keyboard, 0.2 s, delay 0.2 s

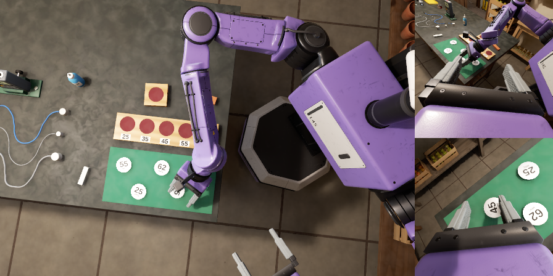R -82 962 -73, -42 71 -56, -80 1 61, 64. L 115 742 -176, -49 37 78, 84 -1 54, 94. Camera 991, 0 99 11, 100 0 0

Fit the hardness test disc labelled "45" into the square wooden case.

R> f1
